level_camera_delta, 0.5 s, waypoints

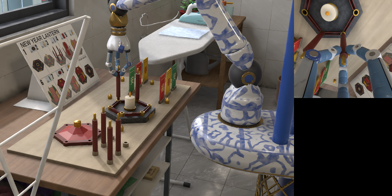R -95 510 1582, 0 100 0, -94 0 35, 11, tips 0 -12 146, 12 7 146, -13 7 146. Base. Camera 671, 1 36 93, 100 -3 0

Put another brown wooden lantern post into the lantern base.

R500512500500500500489t500508496i490494494m510495495 B500500500
